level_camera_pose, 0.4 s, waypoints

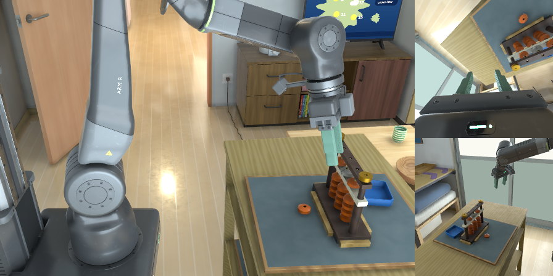R 249 431 677, 23 95 -23, 43 11 90, 50. Base. Camera 1534, 0 51 86, 100 0 0
R562608419523595477543511590050 B500500500

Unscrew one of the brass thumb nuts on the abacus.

R570609425515598485594491533050
